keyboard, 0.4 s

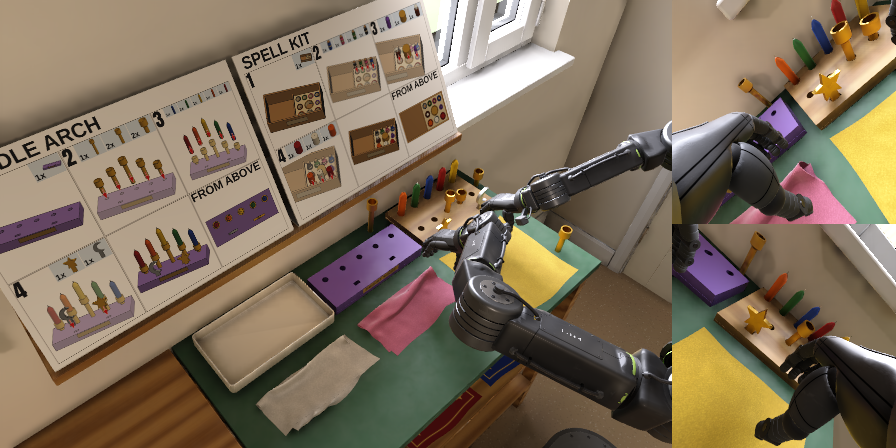R 403 1006 967, 0 100 0, -65 0 76, 58, tips 13 4 105, 18 74 105, 3 75 105, -11 75 102, -24 76 91. L 261 1006 859, 0 100 0, 66 0 -75, 57, tips 12 -4 105, 18 -74 105, 3 -74 106, -11 -75 102, -23 -75 92. Base. Camera 1091, 0 72 70, 100 0 0

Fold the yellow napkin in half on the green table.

B 1 -58 0.0
